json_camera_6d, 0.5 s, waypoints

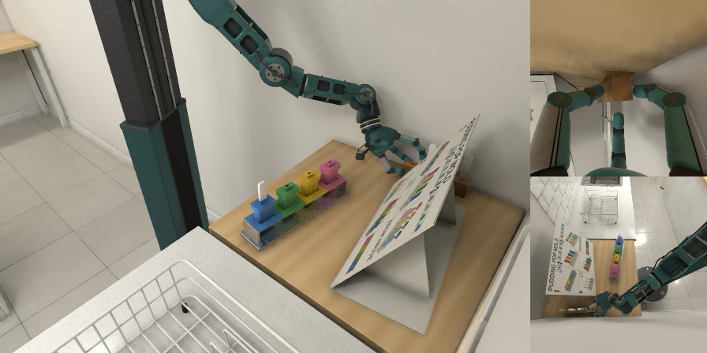R 431 -39 1039, 81 58 12, 54 -81 25, 50, tips 0 -33 153, 28 16 153, -29 17 153. Base. Camera 1549, -5 -81 -59
{"arm": {"position": [0.431, -0.039, 1.039], "rotation": [-0.240, 0.139, 0.961, 0.537, -0.806, 0.250], "gripper": 0.050, "thumb": [0.000, -0.033, 0.153], "index": [0.028, 0.016, 0.153], "middle": [-0.029, 0.017, 0.153]}, "base": [0.000, 0.000, 0.000]}

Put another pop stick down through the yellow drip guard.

{"arm": {"position": [0.431, -0.039, 1.039], "rotation": [-0.241, 0.138, 0.961, 0.538, -0.805, 0.250], "gripper": 0.027, "thumb": [0.000, -0.021, 0.150], "index": [0.014, 0.008, 0.149], "middle": [-0.016, 0.009, 0.149]}, "base": [0.000, 0.000, 0.000]}
